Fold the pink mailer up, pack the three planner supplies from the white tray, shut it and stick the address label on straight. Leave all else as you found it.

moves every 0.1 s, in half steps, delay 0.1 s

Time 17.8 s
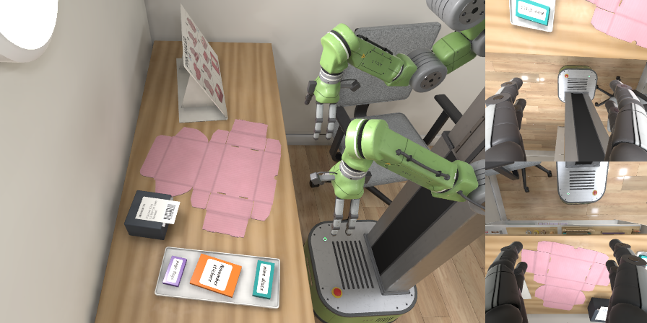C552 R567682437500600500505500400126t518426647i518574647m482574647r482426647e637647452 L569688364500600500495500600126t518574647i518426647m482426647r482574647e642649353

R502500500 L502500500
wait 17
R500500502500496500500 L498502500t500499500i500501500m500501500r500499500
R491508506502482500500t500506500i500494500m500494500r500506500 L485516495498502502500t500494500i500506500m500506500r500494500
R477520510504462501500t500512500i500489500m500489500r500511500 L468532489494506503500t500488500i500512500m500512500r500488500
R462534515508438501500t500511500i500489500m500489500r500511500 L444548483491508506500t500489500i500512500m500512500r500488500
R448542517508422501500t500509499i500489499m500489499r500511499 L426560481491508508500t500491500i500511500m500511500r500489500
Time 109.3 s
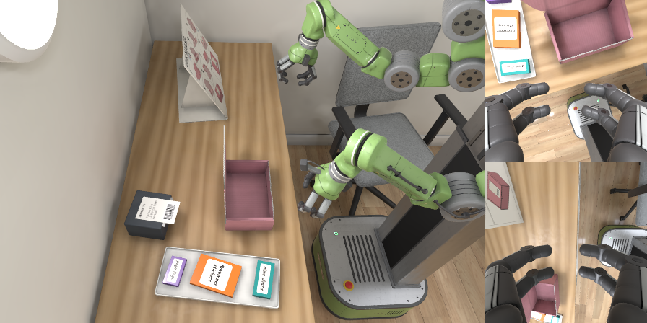C552 R554692491483598499598518503036t518474631i518526630m482526631r482474631e632659466 L554698374471595509530500595046t519531630i518469630m482470630r482531631e642673362

R504498501 L504498499
R504498501 L504498499
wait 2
Lt499501502i500498502m500498502r500501502
Lt499509509i500490510m500490509r500509509
Lt500524516i500475516m500475516r500525516
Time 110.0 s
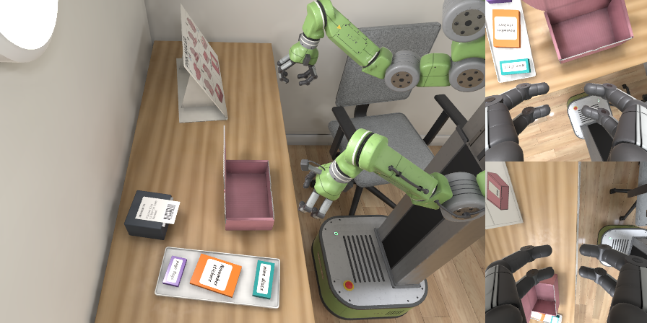C552 R554692491482598500598518503036t518474631i518526630m482526631r482474631e632659466 L555698374471595509530500595046t519531631i518469630m482469631r482531631e642673362

Lt500534514i500464514m500464514r500536514
Lt500531507i500468507m500468507r500532507
Lt500520501i500480501m500480501r500519501
hold
Li500498500
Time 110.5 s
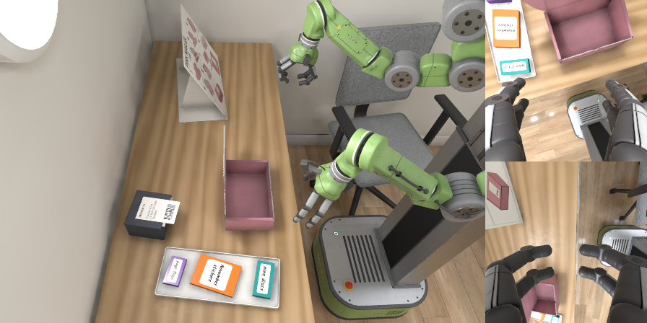C552 R554692491482598500598518503036t518474631i518526630m482526631r482474631e632659466 L555698374471595509530500595126t518572647i518427647m482427647r482573647e642673362

hold
hold
B502502500
B508510500
L502500500 B518522500
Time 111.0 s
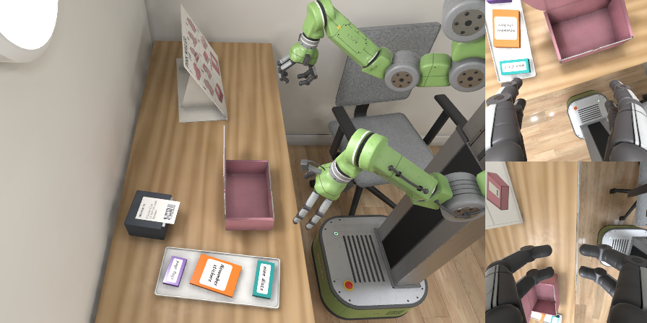C552 R554692491482598499598518503036t518474631i518526630m482526631r482474631e632659466 L555698374471595509530500595126t518574647i518426647m482426647r482574647e642673362

B527533501
B534540501
B537545501
B537545500
B534541500
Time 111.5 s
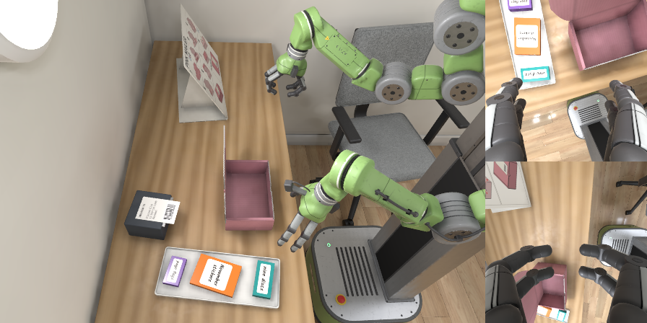C552 R538692470483598500598517504036t518474631i518526630m482526631r482474631e614659443 L539698352471595510530500595126t518574647i518426647m482426647r482574647e625673338

B528534500
B520524500
B511512500
hold
hold
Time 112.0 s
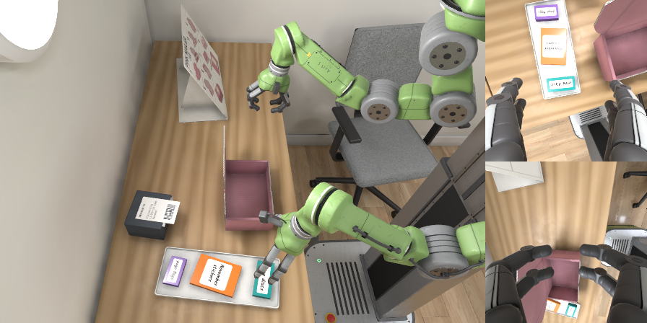C552 R528692456483598500598517503036t518474631i518526630m482526631r482474631e606659431 L528698338471595510530499595126t518574647i518426647m482426647r482574647e616673327

hold
hold
hold
hold
hold
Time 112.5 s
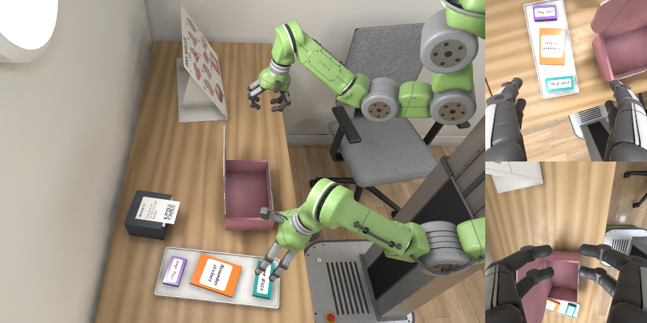C552 R528692457483598499598518503036t518474631i518526630m482526631r482474631e606659432 L529698340471595509530500595126t518574647i518426647m482426647r482574647e616673327

hold
hold
hold
R502504500 L502504500
R500516498e498518500 L500518498e498518500
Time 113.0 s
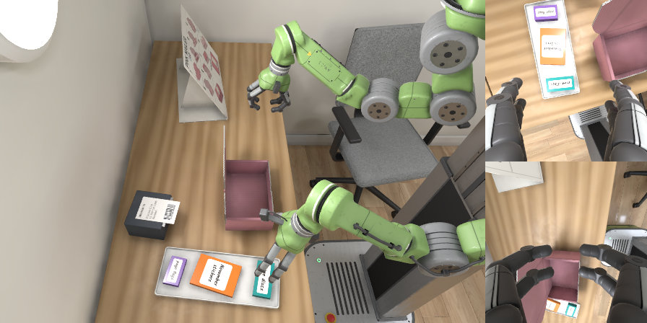C552 R528692457482598499598518503036t518474631i518526630m482526631r482474631e606659432 L529698339471595509530500595126t518574647i518426647m482426647r482574647e616673327

R500532498e498534500 L500532498e498534500
R502546498e500544500 L502544498e500544500
R504550499e502548500 L502550500e502546500
R504550499e502548500 L504552499e502548500
R502546500e500546500 L504546499e500546500
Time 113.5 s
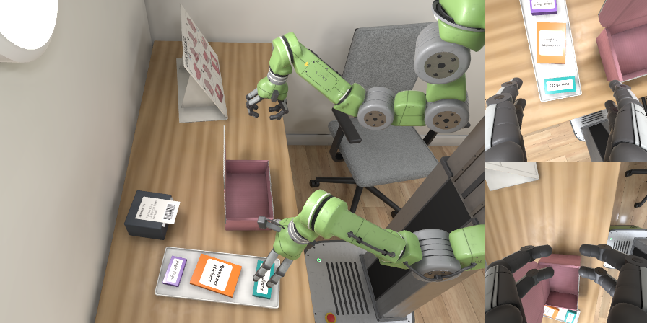C552 R528703457483598500598517503036t518474631i518526630m482526631r482474631e606671432 L529709339471595509530500595126t518574647i518426647m482426647r482574647e616684327

R502542500e498544500 L502542500e498544500
R502540500e498544500 L502540500e498544500
R502538500e498542500 L502538500e498542500
R502526500e496534501 L502526500e496536501
R502510500 L502512500
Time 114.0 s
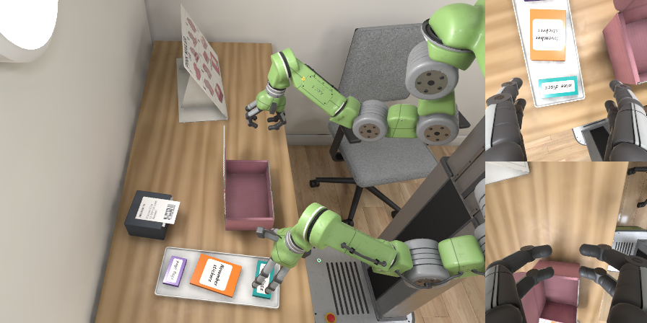C552 R528713457483598499598517503036t518474631i518526630m482526631r482474631e606680432 L529720339471595509530500595126t518574647i518426647m482426647r482574647e616694327

hold
hold
L502500500
hold
L496500499t500498500i500503500m500503500r500498500
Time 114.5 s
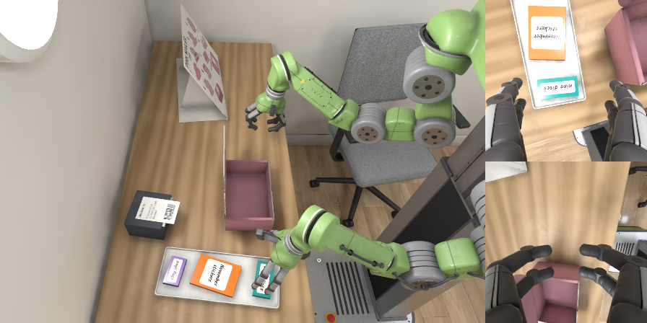C552 R528715457482598499598518503036t518474631i518526630m482526631r482474631e606682432 L529721339471595509530500595126t518574647i518426647m482426647r482574647e616696327

L463500499t500492500i500509500m500509500r500492500
L430498496t500489500i500512500m500512500r500489500
L412496496t500489499i500511499m500511499r500490499
L410496496t500492499i500511499m500510499r500490499
L410496498t500494500i500504500m500504500r500497500
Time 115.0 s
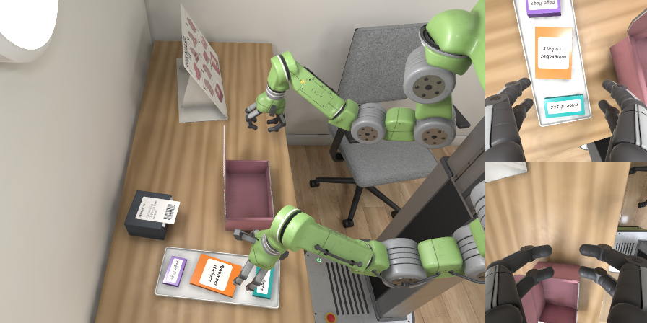C552 R528715457482598500598518503036t518474631i518526630m482526631r482474631e606682432 L511721339472595509530500595103t518560646i518441647m482441647r482560647e599693328

L412496498t500495500i500504500m500504500r500495500
L412496498t500502501i500508501m500508501r500493501
L418496497t500490502i500526500m500526500r500474500
L449496497t500500499i500499500m500501500r500499500
L483496497t500491500i500507500m500508500r500491500
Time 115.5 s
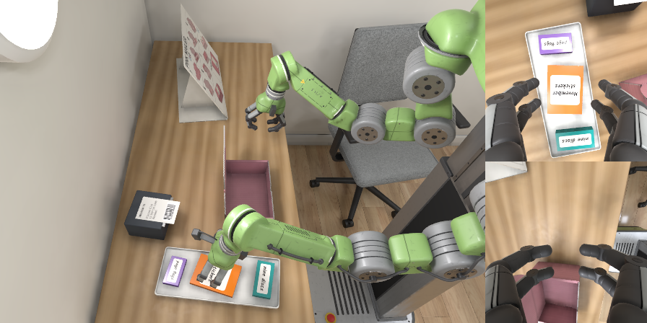C552 R528715457482598500598518503036t518474631i518526630m482526631r482474631e606682432 L491721338472596509530500595081t518554648i518457647m482456647r482545648e583687329

Lt500503499i500487499m500487499r500512499
hold
Lr500509499
hold
L500500500
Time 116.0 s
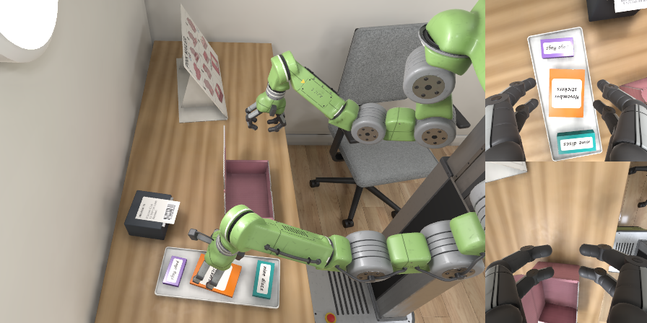C552 R528715457482598499598518503036t518474631i518526630m482526631r482474631e606682432 L490720338471595509530500595093t518555647i518446647m482446647r482554647e581686328

hold
L502506500
L502530500
L502556502
L502568502
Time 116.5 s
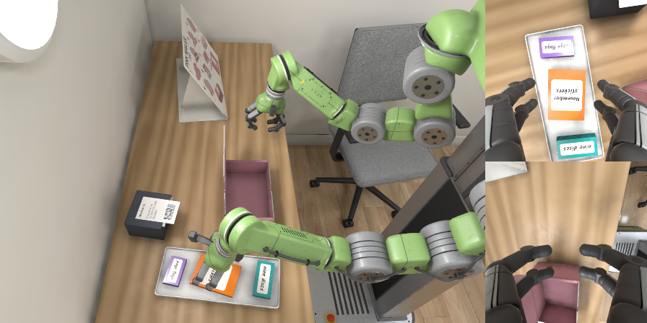C552 R528715457482598499598518503036t518474631i518526630m482526631r482474631e606682432 L490725338471595509530500595093t518555647i518445646m482445646r482555647e582687328

L502564500
L502550500
L502536498t500494500i500504500m500504500r500496500
L502520498t500493500i500506500m500506500r500495500
L504510499r500495500
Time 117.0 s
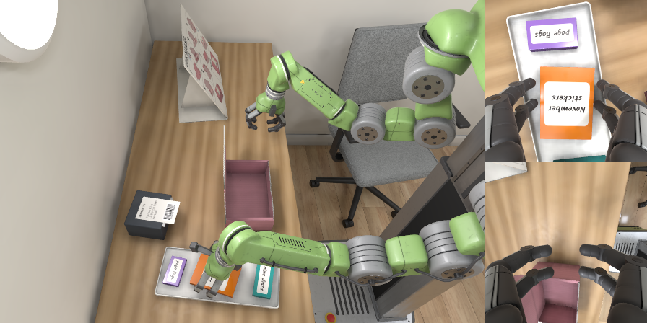C552 R528715457482598499598518503036t518474631i518526630m482526631r482474631e606682432 L490739338471595509530500595089t518552647i518447646m482447646r482554646e584692328

L502504500i500506500m500506500r500501500
Lt500500499m500501500r500501500
hold
Lt500499500
Lt500500501i500504501m500505501r500495501
Lt500495501i500511500m500512501r500488501
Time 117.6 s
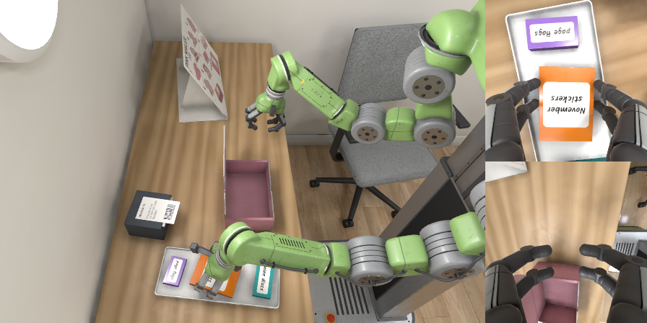C552 R528715457482598499598518503036t518474631i518526630m482526631r482474631e606682432 L489740338471595509530500595078t518548646i518454646m482449646r482553646e584692328

Lt500490500i500518499m500520500r500480500
Lt500487499i500520497m500525499r500476499
Lm500523498
L504494501
L504456501t500496499i500513498m500516499r500482500
L504414499t500499500i500508499m500511500r500486501
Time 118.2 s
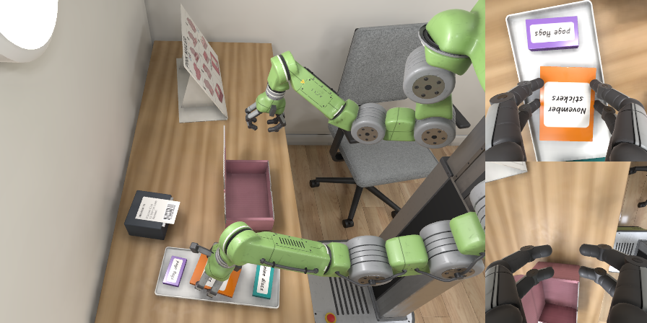C552 R528715457482598499598518503036t518474631i518526630m482526631r482474631e606682432 L490739338471595509530500595069t518543647i518459647m482452647r482552646e584692328

L518398499500498500500t500501500i500505500m500507500r500489501
L539408501500494500500t500502500i500502500m500505500r500491501
L568436504500490498500t500503500i500500499m500503500r500493500
L591466508500486498500t500502500i500494500m500502500r500492500
L599488521500486498500i500494500m500503500r500490500
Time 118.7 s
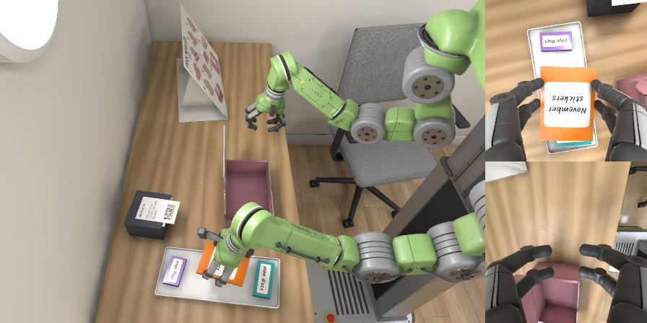C552 R528715457483598499598517503036t518474631i518526630m482526631r482474631e606682432 L500718339470595508525500597072t518546647i518458646m482451647r482553647e592690329

L577496523500490498500m500505500r500490500
L537498514i500499500r500489500
Lm500508500r500489500
Lm500509500r500488500
Lm500510500r500488500
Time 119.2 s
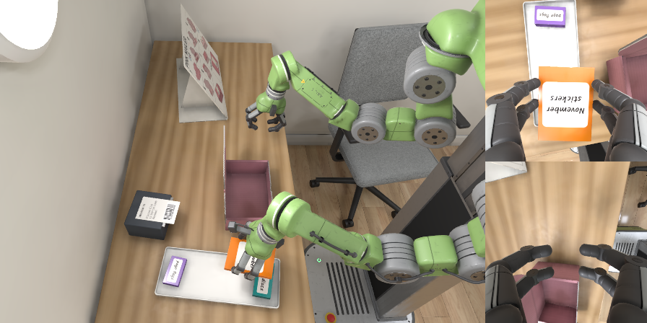C552 R528715457482598499598518503036t518474631i518526630m482526631r482474631e606682432 L512717342470595506519500598077t518546647i518453647m482449646r482550646e600692330

Lm500511500r500487500
Lm500512500
L506498501m500513500r500486500
L515498503500498500500m500514500r500485500
L524498520500494500500m500515500r500485499
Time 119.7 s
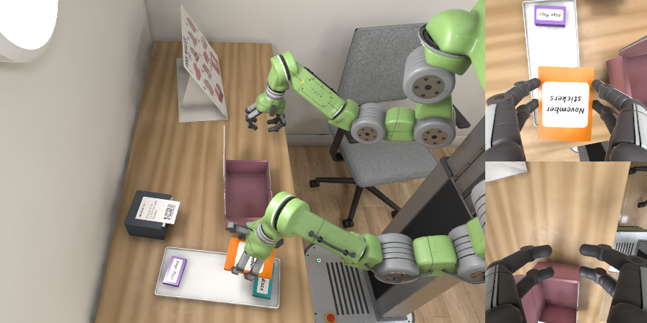C552 R528715457482598499598518503036t518474631i518526630m482526631r482474631e606682432 L513717342470595506519500598076t518546647i518453647m482449646r482550646e600692330

L530498555500490500500m500516500r500484499
L526498587500488500500m500517500r500483499
L514498601500486500500m500518500
L503498603500486500500m500519500r500482499
L496498602500486500500m500520500
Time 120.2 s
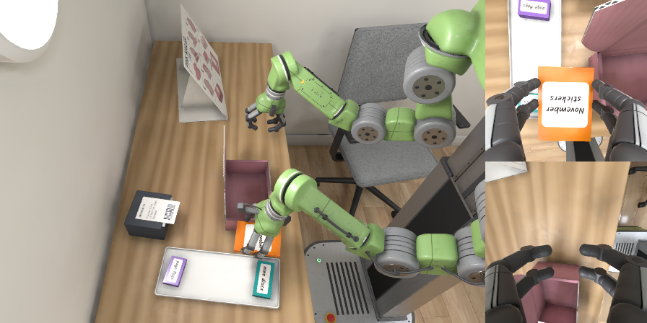C552 R528715457482598500598518503036t518474631i518526630m482526631r482474631e606682432 L518717362469595502508500600076t518546647i518454647m482449646r482550646e601692338

L496498602502488500500m500521499r500481499
L496498602502488502500m500522499r500480499
L498498602502490502500m500523499
L498498602502494502500m500524499r500479499
L492508593m500525499
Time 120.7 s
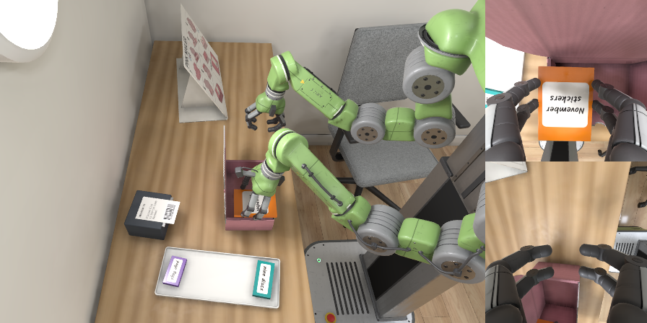C552 R528715457483598500598517503036t518474631i518526630m482526631r482474631e606682432 L517717387469595499498501600076t518546647i518454647m482449646r482550646e595689349

L479538565m500525498r500478499
L476562535m500526498r500477498
L486564511r500476498
L496556499m500527497r500475498
L501552496m500528497r500474498
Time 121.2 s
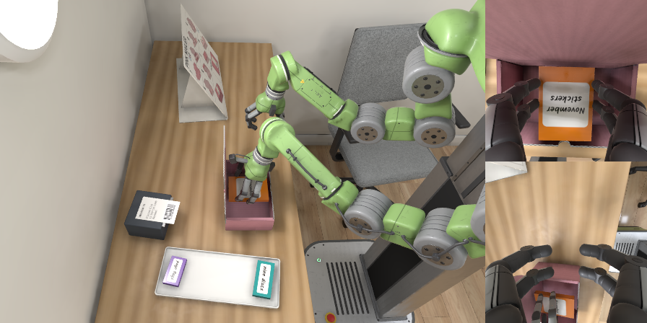C552 R528715457483598499598517503036t518474631i518526630m482526631r482474631e606682432 L512729403469595498497501600076t518546647i518454647m482450647r482550646e590690357

L503548495
L504536497m500529497r500473497
L502522498m500529496r500472497
L502512498m500530496r500471497
L502506498t500507500i500493500m500524498r500478499
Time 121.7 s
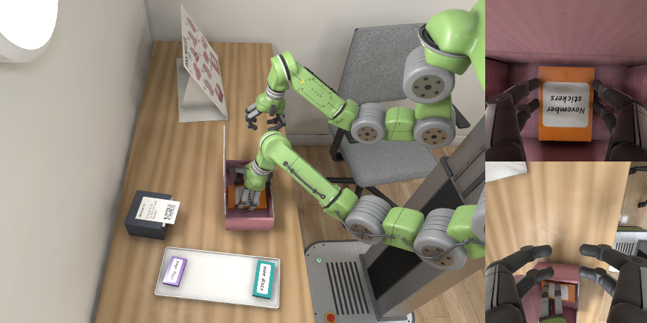C552 R528715457482598499598518503036t518474631i518526630m482526631r482474631e606682432 L512739402469595499497500600076t518546647i518454647m482450646r482550646e592693356

L502500498t500513500i500488500m500517501r500484501
Li500488500m500515502r500486502
Lm500513502r500487502
Lm500511501r500488501
Lm500510501r500490501
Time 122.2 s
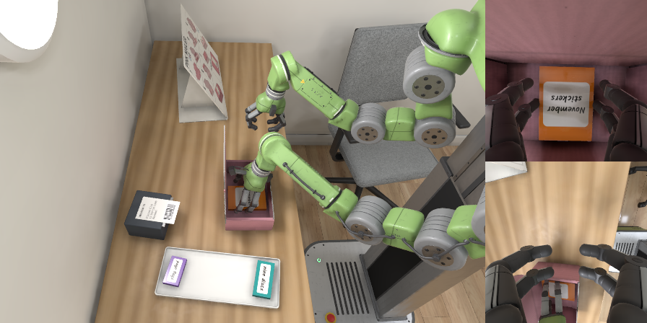C552 R528715457482598499598518503036t518474631i518526630m482526631r482474631e606682432 L512739402469595499497500600101t518559647i518441647m482450648r482551648e591693356

Lm500508501r500492501
Lm500506501r500493501
Lm500505501r500494501
Lm500503500r500496500
Lm500502500r500497500
Lm500500499r500499500
Lm500499500r500500499
L502494498m500498500r500502500
L502476498m500497500r500503500
L504448499m500495499r500504499
L510416498m500495499r500505499
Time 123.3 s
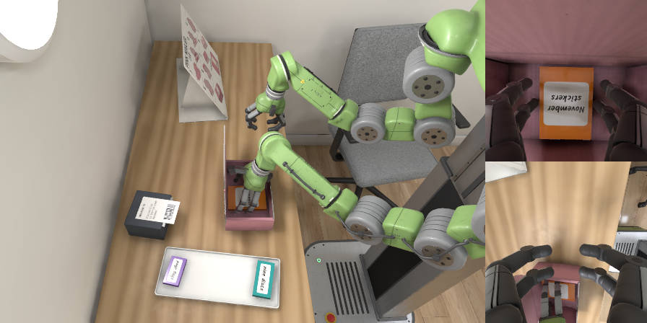C552 R528715457483598499598517503036t518474631i518526630m482526631r482474631e606682432 L512738402469595499497500600102t518559647i518441647m482447648r482554648e591692356

L523406492t500493500i500504500m500502499r500498499
L542420474t500487500i500509500m500509500r500491500
L550448448t500487500i500511500m500511500r500489500
L534474421i500511500m500512500r500488500
L515492404501490496500t500496500i500511500m500511500r500489500
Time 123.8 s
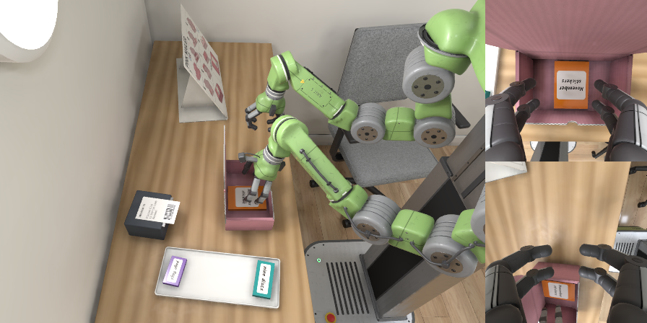C552 R528715457483598499598517503036t518474631i518526630m482526631r482474631e606682432 L520718397468595500497499600084t518548647i518448647m482451647r482549647e595689353

L503500396508466490500t500497500i500512500m500511500r500488500
L501502396514442485500t500496500i500511500m500505500r500495500
L501500396515430483500t500494500i500505500m500505500r500495500
L504500398515428483500t500496500i500504500
Re500502500 L504500398515426483500t500495500e494484465
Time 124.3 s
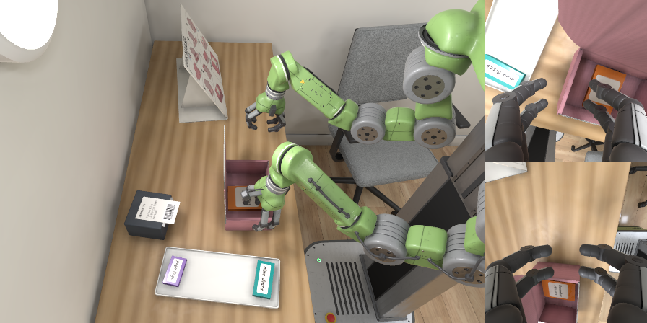C552 R528715457483598499598517503036t518474631i518526630m482526631r482474631e606682432 L522717368478598500456491589061t518540647i518463647m482463647r482537647e598691339

L503500396511426482500t500498499i500503499m500503499r500497499
L503500396509426482500t500489498i500516497m500516497r500484497
L510508401507426482500t500499500i500501500m500502500r500499500
L526520408503424483500t500499501i500497501m500497501r500503501
L534524429501436486500t500503501m500492501
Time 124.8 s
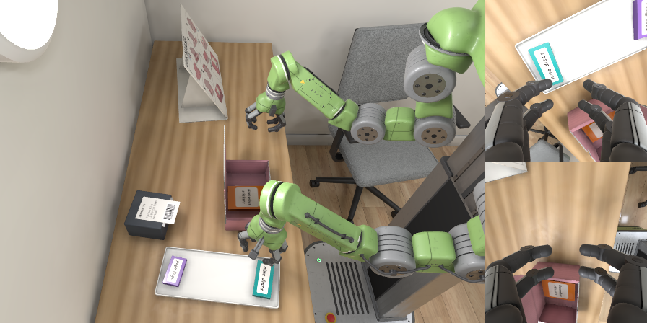C552 R528715457482598499598518503036t518474631i518526630m482526631r482474631e606682432 L523718344493600501411493546043t518532646i518473645m482473645r482527645e597687331

L524514463500466490500
L508504490
hold
hold
hold
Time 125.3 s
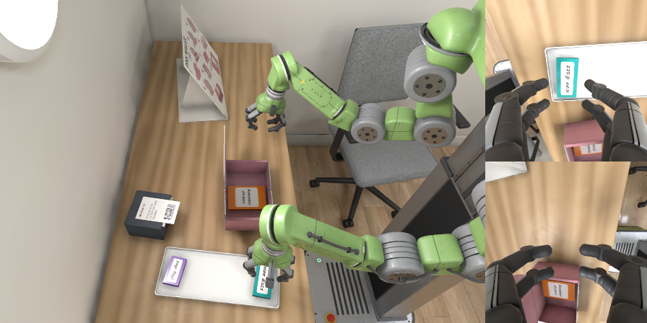C552 R528715457482598499598518503036t518474631i518526630m482526631r482474631e606682432 L528722334500600500402500518053t518535647i518465647m482466646r482534647e599687328

hold
L502498498
hold
hold
Re498498500 L502528500e504516499
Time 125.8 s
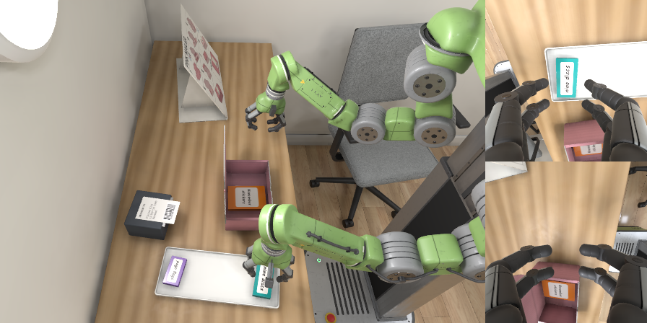C552 R528715457482598499598518503036t518474631i518526630m482526631r482474631e606682432 L527722334500600500402500519053t518535647i518465647m482466646r482534647e599687328

L502558502
L502568502e514534499
L502564500
L504554499
L502538500t500497500i500503500m500503500r500497500
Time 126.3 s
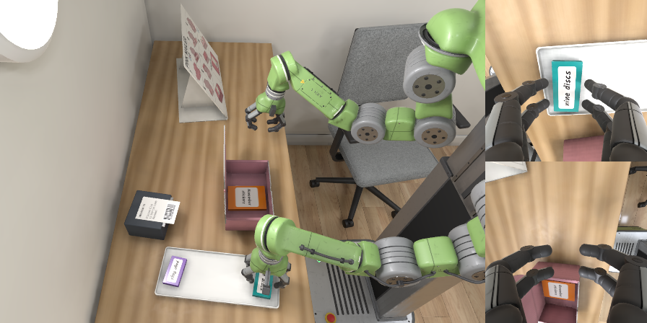C552 R528715457483598499598517503036t518474631i518526630m482526631r482474631e606682432 L528738335501600500402501519053t518535647i518465647m482465646r482534647e601695328

L502522500t500495500i500505500m500505500r500494500
L502512500t500495500i500505500
L502504500t500495500i500506500m500505500r500494500
Lt500496499i500506499m500506499r500495499
Lt500491497i500514496m500514497r500487496
Lt500486496i500521494m500521495r500479494
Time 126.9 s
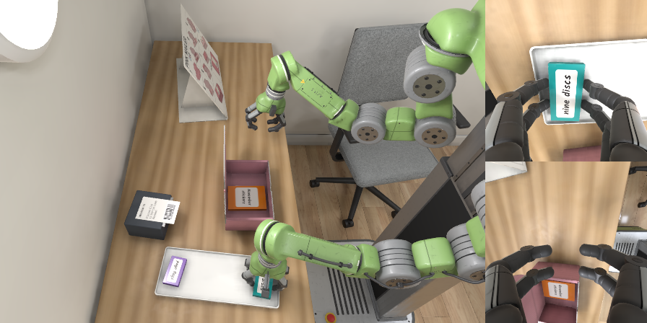C552 R528715457482598499598518503036t518474631i518526630m482526631r482474631e606682432 L527741335500600500402500519046t518531647i518469647m482469646r482531647e602696328

Lt500486496i500522494m500521494r500479494
Li500521494
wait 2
L502458500
L502416500500498500500
L500396500500496502500
L497402507500494500500
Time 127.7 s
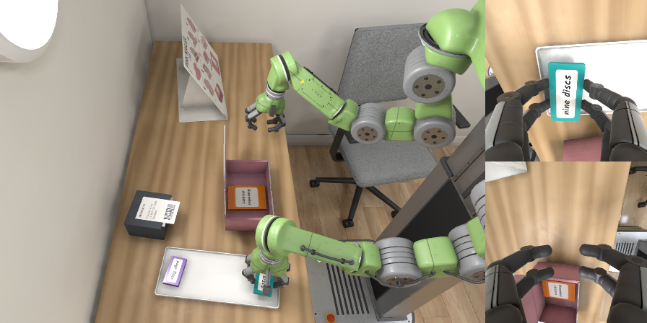C552 R528715457483598499598517503036t518474631i518526630m482526631r482474631e606682432 L527733335500600500402500518044t518530646i518470646m482470646r482530646e601693328

L480430534500492500500
L467466565500492498500
L473488588500492498500
L487496598500490500500
L496498602500490502500
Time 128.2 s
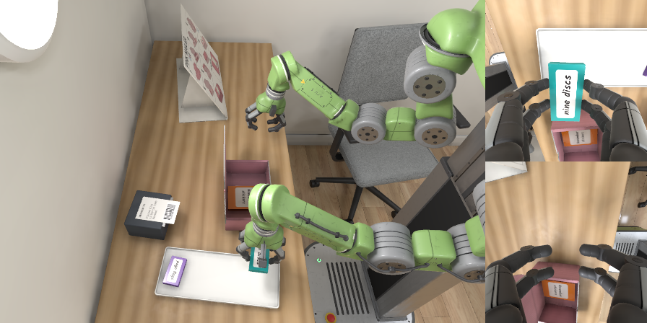C552 R528715457483598500598518503036t518474631i518526630m482526631r482474631e606682432 L522718347501600500401501511044t518530646i518470646m482470646r482530646e593682333

L500496602500490502500
L500496600502490502500
L498498600502490502500
L496498600502490502500
L496498600502492502500
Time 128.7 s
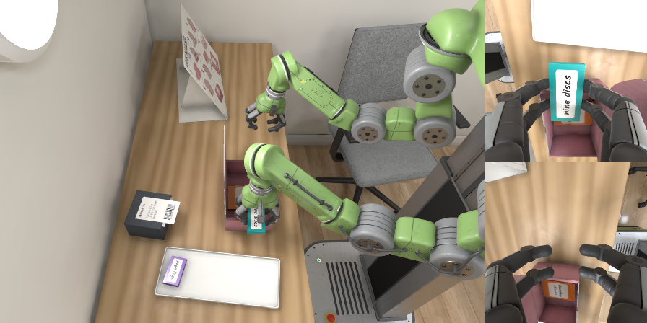C552 R528715457482598500598518503036t518474631i518526630m482526631r482474631e606682432 L521718374500600499400500502044t518530646i518470646m482470646r482530646e587683345

L498498600502494502500
L497502594
L491528571
L486558545
L489576520
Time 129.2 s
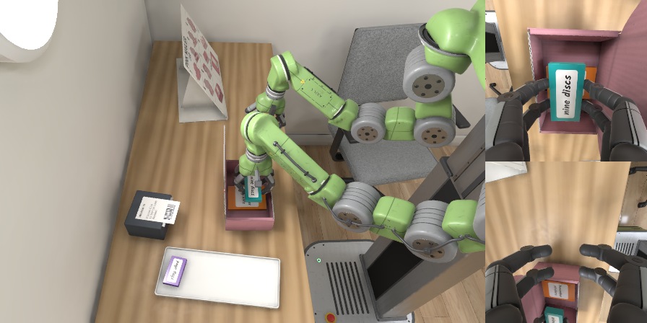C552 R528715457482598500598518503036t518474631i518526630m482526631r482474631e606682432 L519721400501600499400500497044t518530646i518470646m482470646r482530646e580682359

L497576505
L501556496
L501532496
L501516496
L502510498t500490497i500516496m500515496r500484496
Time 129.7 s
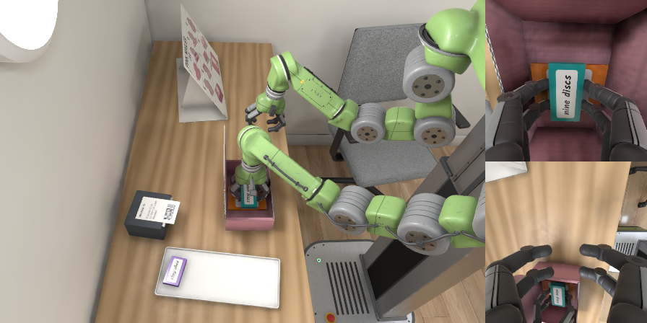C552 R528715457482598500598518503036t518474631i518526630m482526631r482474631e606682432 L517737402500600500400500497044t518530646i518470646m482470646r482530646e580688359

L502502498t500496499i500505499m500505499r500495499
Lt500501500i500499500m500499500r500501500
Lt500501500i500499500m500499500r500501500
Lt500502500i500498500m500498500r500502500e500466500
Lt500502500i500498500m500498500r500502500
Lt500506500i500494500m500494500r500506500
Lr500506500
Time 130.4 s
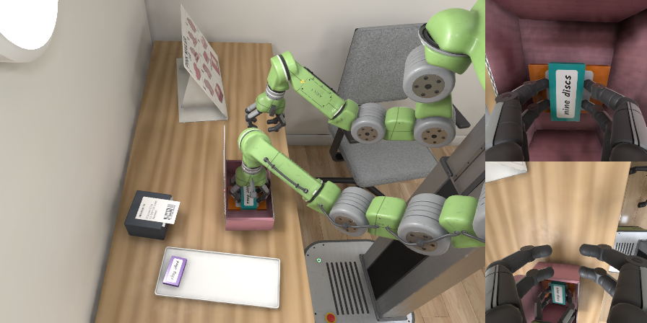C552 R528715457482598499598518503036t518474631i518526630m482526631r482474631e606682432 L517738402500600500400500497050t518533646i518467646m482467646r482533647e580688359

hold
hold
hold
L502478498
L504456497
